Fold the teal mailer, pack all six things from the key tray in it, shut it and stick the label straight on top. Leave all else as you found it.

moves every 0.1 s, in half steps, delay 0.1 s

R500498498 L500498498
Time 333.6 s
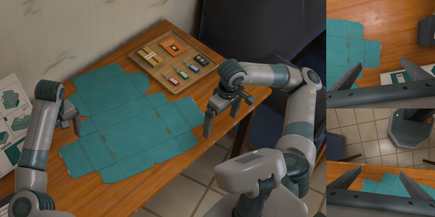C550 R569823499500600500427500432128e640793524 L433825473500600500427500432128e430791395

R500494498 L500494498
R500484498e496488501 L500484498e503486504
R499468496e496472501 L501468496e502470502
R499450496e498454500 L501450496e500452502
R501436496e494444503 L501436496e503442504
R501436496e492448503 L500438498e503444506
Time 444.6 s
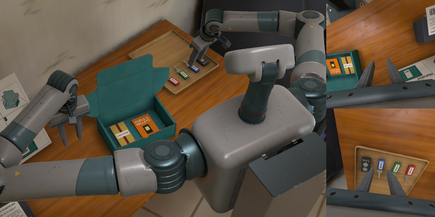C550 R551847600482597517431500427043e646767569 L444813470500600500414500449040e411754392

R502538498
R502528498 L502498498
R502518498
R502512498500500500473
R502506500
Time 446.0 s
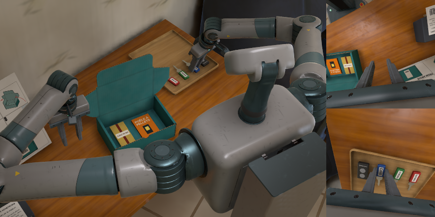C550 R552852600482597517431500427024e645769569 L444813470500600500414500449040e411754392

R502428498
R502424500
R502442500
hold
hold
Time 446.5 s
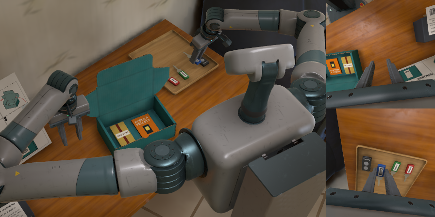C550 R552839600482597518431500427024e647763569 L444813470500600500414500449040e411754392

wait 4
R502496498
hold
hold
R500456482
R495422462500502500500
R490418425500506500500
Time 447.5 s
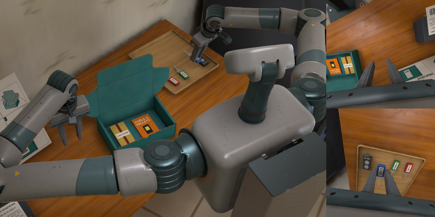C550 R552836599482597517431500427024e647761570 L444813470500600500414500449040e411754392

R487448389500510500500e493474505
R483478365500514500500e483490506
R482492355500514500500
R482496353498514500500
R481498351498514500500
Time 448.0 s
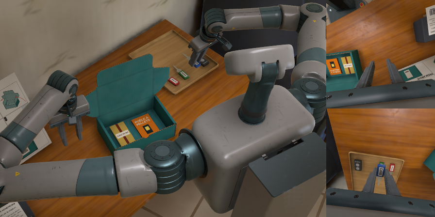C550 R548827576483596520426500433024e644758571 L444813470500600500414500449040e411755392

R481498351498514500500
R479498351498514498500
R472498355498512498500
R459498362498512498500
R435498378500510500500
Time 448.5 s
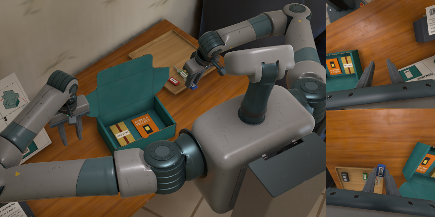C550 R544826546485597521419500441024e625762573 L444813470500600500414500449040e411755392

R408500394
R390500408500504500500
R381500416498504500500
R378500418
R378500418500504502500
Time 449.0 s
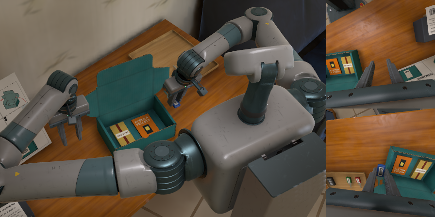C550 R523827525487597521416501445024e590765568 L444813470500600500414500449040e411755392

R378500420500504502500
R378500420e360484435
R378500420500504502500e365466430
R378502420e377470428
R387520425
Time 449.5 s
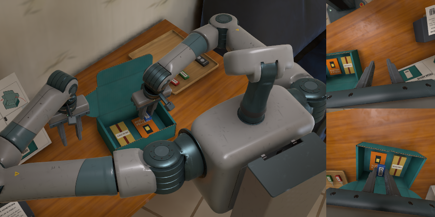C550 R498827508488597522415501448024e560762554 L444813470500600500414500449040e411754392

R400544435499502504500
R433582457
R466608476
R491600493500500502500
R502572500
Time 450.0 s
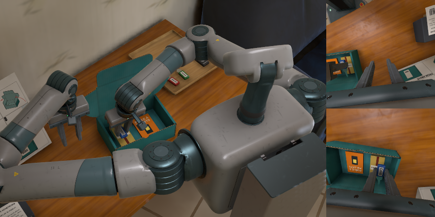C550 R481841498487597522414500449024e549771543 L444813470500600500414500449040e411754393

R504542501
R504524499500500500514
R502512500500500500511
hold
hold
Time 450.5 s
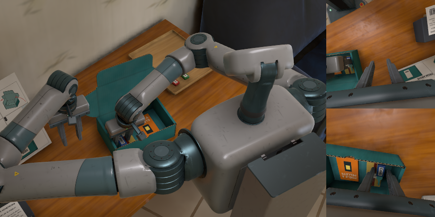C550 R481849498487597522414500449035e549774542 L444813470500600500414500449040e411754393

R504498499
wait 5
R504498501
hold
hold
hold
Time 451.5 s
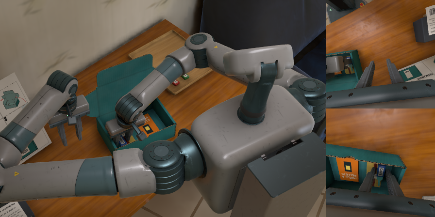C550 R481849498487597522414500449035e550774543 L444813470500600500414500449040e411754393

hold
R502446498
R504398501
R520366515e510424529
R545376534e534434544
R577416560
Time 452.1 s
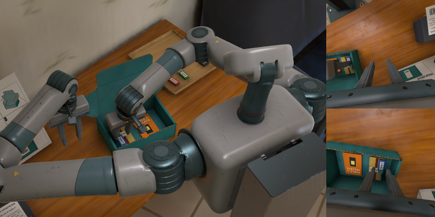C550 R483834499487597522414500449035e551764547 L444813470500600500414500449040e411754393

R600456583500498500516
R618486597
R623496602
R625498602
R625498602500498498500
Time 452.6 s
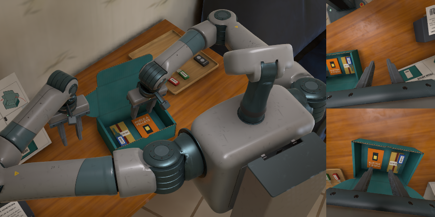C550 R503826517486597522415499448051e576760563 L444813470500600500414500449040e411754392

R625500600
R625500602500498498500
R623500604502498498500
R616500607
R591500621502496500500
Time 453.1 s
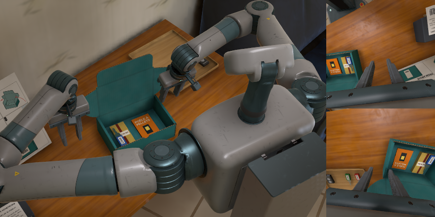C550 R528826538486597522416500446051e611758573 L444813470500600500414500449040e411754392

R565502634500492500500
R539504648500490500500
R523506654500490500500
R516508657500490500500
R513514654502490500500
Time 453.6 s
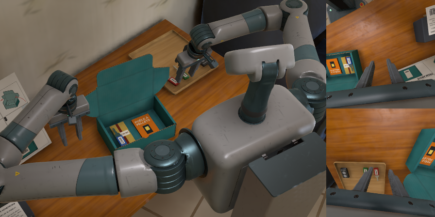C550 R539828567485597520419500441051e633756573 L444813470500600500414500449040e411754392

R512544630502492500500
R510574598502494500500
R508570557
R504542526502498502500
hold
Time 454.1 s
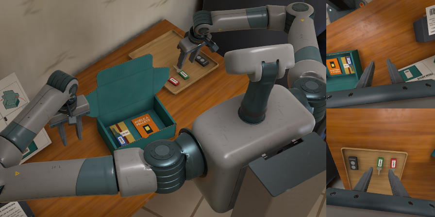C550 R541838590485597519422500437051e636761572 L444813470500600500414500449040e411754392

hold
hold
hold
hold
hold
R500500498
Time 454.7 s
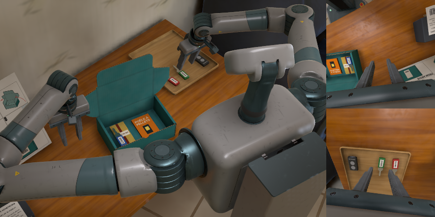C550 R541839590484597520422500437051e636761572 L444813470500600500414500449040e411754392

hold
hold
R500498498
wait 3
R504532499500498500494
R504562501
R504574501
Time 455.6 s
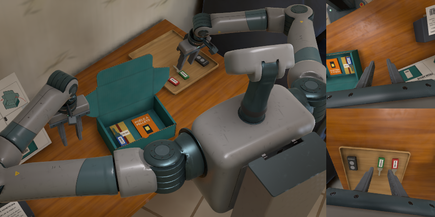C550 R540841590484597520422500437045e635763572 L444813470500600500414500449040e411754392

R502558502
R502540498
R502528498
R502518498
R502510500
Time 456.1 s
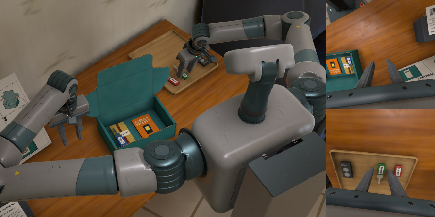C550 R541852590484597520423500437045e634768571 L444813470500600500414500449040e411754392

R502504500
hold
hold
R502498498502500500470
hold
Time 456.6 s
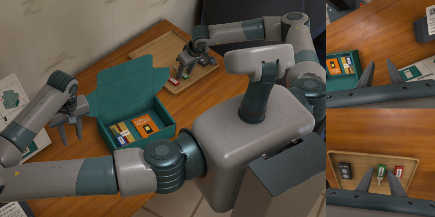C550 R541853590484597520423500437044e634769571 L444813470500600500414500449040e411754392

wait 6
R502498500
hold
hold
R502488500
R502476500
R502458500
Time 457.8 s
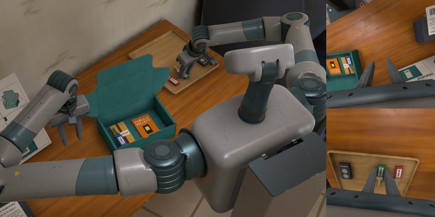C550 R541853590484597520423501437024e635768571 L444813470500600500414500449040e411754392

R502444500
R502430498
R504426497e503460506
R504442499e501468504
Re498482502
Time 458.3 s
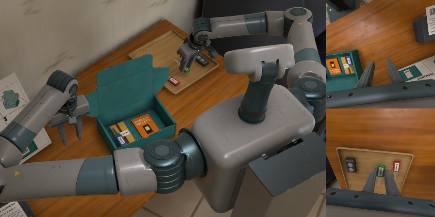C550 R541841590484597521423501437024e636761572 L444813470500600500414500449040e411754392

hold
hold
R500498498
hold
hold
R502458486
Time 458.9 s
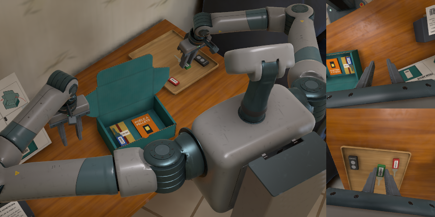C550 R541838590484597520423501437024e636761572 L444813470500600500414500449040e411754392

R504424467500502502500
R505420433500504502500
R508448398498506500500
R509478374498508498500
R507490364498508498500e472500504
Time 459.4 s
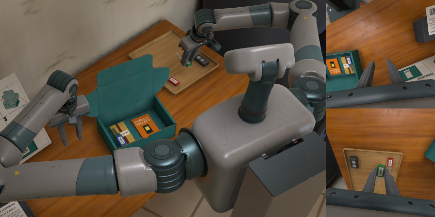C550 R541827579484596521421500438024e637756572 L444813470500600500414500449040e411754392

R507496362500508498500e460502505
R507498360500508500500e454504506
R507498360498510500500
R501498363498508500500
R476498372498508498500
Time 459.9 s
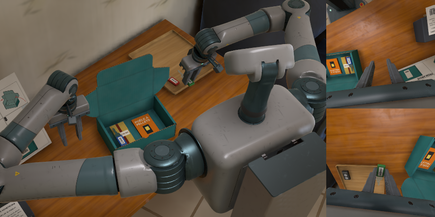C550 R543826550485596522417500444024e627757573 L444813470500600500414500449040e411754392

R448500384498506498500
R416500401
R397500413500504500500
R388500421
R386500423500502502500
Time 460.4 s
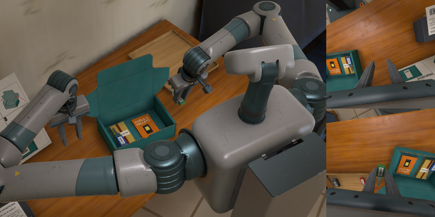C550 R529827529487597522415501447024e596760570 L444813470500600500414500449040e411754392

R388500423
R386500423498502502500
R386502423
R389506427500502502500
R398524431
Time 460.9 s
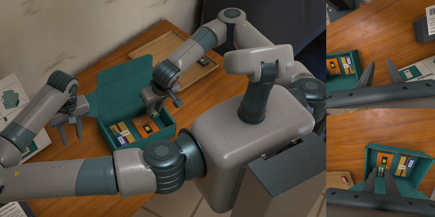C550 R505827513487597522414501448024e568762559 L444813470500600500414500449040e411754392

R413550441
R444584461
R471606482
R493596495
R502568500
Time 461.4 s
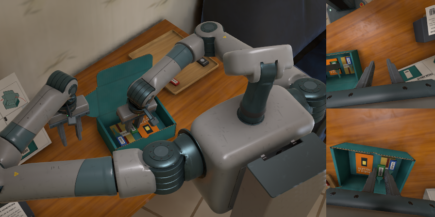C550 R490841503488597523414501449024e557772550 L444813470500600500414500449040e411754393

R504538501
R504522499500502500515
R502510500500502500511
R502504500
hold
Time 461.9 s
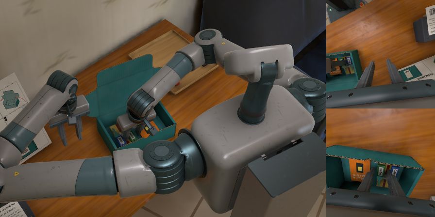C550 R490849503487597522414500449035e557775549 L444813470500600500414500449040e411754392

hold
hold
hold
R504448499
R506398501
R522366515
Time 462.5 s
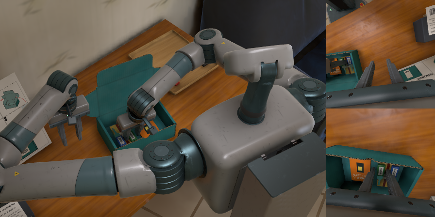C550 R490843504487597522414500449035e557771550 L444813470500600500414500449040e411754393

R547376532500498500500
R579416560
R604456582500496500515
R620486594500496500500e639492574
R627496598e653500568
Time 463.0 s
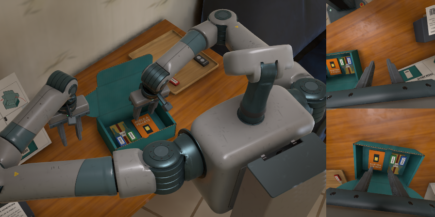C550 R505826516486596522415499448050e574760562 L444813470500600500414500449040e411754393

R629498597500496498500
R629498597
R627500598500496498500
R627500598
R627498600500496500500
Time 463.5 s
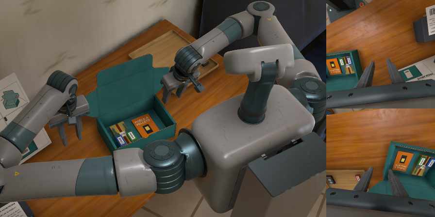C550 R531826536485597521416500445050e609759573 L444813470500600500414500449040e411754392

R627498600502496500500
R618498605502494500500
R594500610502490498500
R530504613500484498500
R463506610500478500500e504490499
